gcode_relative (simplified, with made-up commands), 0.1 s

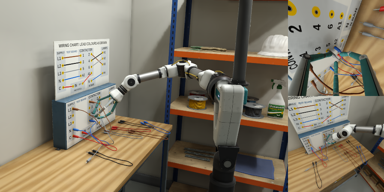R 712 -349 991, 66 26 -71, -73 48 -50, 31, tips 0 -22 199, 19 11 199, -19 11 200. Base. Camera 269 1229 1525, 10 -97 -24, -99 -11 5

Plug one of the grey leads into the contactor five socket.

G91 G1 X0.0 Y0.0 Z0.0 A0.0 B0.0 C0.0 S4.8
